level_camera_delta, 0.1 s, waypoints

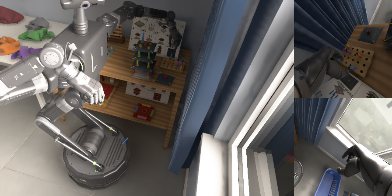R -159 596 573, 0 100 -1, 99 -1 -16, 23, tips 15 20 125, 15 73 125, 7 44 74, -10 40 66, -22 39 59. L 266 861 1444, -2 100 2, -63 -3 78, 23, tips 15 -20 125, 15 -73 125, 7 -43 74, -10 -40 66, -21 -39 60. Base. Camera 1757, 6 70 71, 100 -8 0

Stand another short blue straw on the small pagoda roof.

R500500500501499500500t500499499i500500500m500500500r500500500l500500500 L505529504501500499499t500500500m500500500r500500500l500500500 B500500500
